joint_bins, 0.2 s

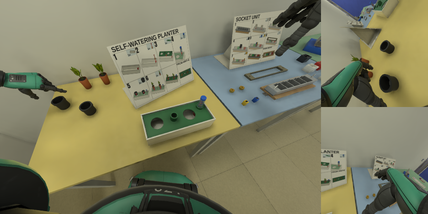R joints 64 71 -19 129 -116 91 -118, 476 -269 354, 29 17 -94, 93 -27 24, 96, tips 15 -12 123, 21 106 124, 4 106 125, -13 107 122, -28 104 102. L joints 2 64 28 78 96 -84 -91, 441 566 99, 28 14 -95, -44 90 0, 71, tips 15 12 123, 16 -106 124, 6 -43 75, -10 -40 66, -22 -39 60. Torso joints 228. Base. Head 5 46. Camera 141 7 469, 58 6 -81, 9 -100 -1

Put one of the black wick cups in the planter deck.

128 128 128 128 128 128 128 255 128 128 128 128 128 128 128 128 128 128 128 128 128 128 128 127 123 125 126 125 132 123 153 128 121 130 127 136 130 128 128 128 128 128 128 128 128 128 128 128 128 128 128 128
